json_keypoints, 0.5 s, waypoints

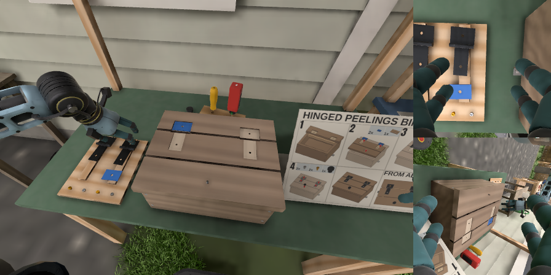R 273 -289 320, -8 82 -57, -20 54 82, 99, tips 19 -58 131, 19 58 131, -19 58 131, -19 -58 131. L 463 329 161, 36 0 -93, 1 -100 1, 72, tips 19 44 131, 19 -44 131, -19 -44 131, -19 44 131. Base. Head 8 49. Camera 129 11 581, 65 9 -76, 14 -99 0
{"right": {"points": [282.9, -387.7, 388.1, 284.4, -321.6, 271.6, 261.1, -256.9, 369.0], "thumb": [18.9, -57.7, 130.7], "index": [18.6, 57.6, 131.1], "middle": [-18.6, 57.7, 131.3], "ring": [-18.6, -58.0, 131.1]}, "left": {"points": [420.4, 329.5, 272.9, 464.1, 283.3, 161.2, 462.8, 375.7, 160.7], "thumb": [18.5, 44.5, 130.9], "index": [18.6, -44.2, 131.1], "middle": [-18.6, -44.2, 131.2], "ring": [-18.6, 44.4, 131.1]}, "base": [0.0, 0.0, 0.000], "head": [0.138, 0.856]}

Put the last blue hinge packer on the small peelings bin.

{"right": {"points": [282.9, -387.7, 388.1, 284.5, -321.9, 271.3, 261.1, -256.8, 369.1], "thumb": [18.9, -57.8, 130.6], "index": [18.6, 57.0, 131.3], "middle": [-18.6, 57.4, 131.1], "ring": [-18.6, -59.0, 131.0]}, "left": {"points": [341.7, 385.2, 161.1, 400.7, 339.8, 56.2, 398.8, 432.7, 56.1], "thumb": [18.5, 44.7, 130.9], "index": [18.6, -45.0, 131.1], "middle": [-18.6, -44.6, 131.2], "ring": [-18.6, 44.8, 131.1]}, "base": [0.0, 0.1, 0.000]}
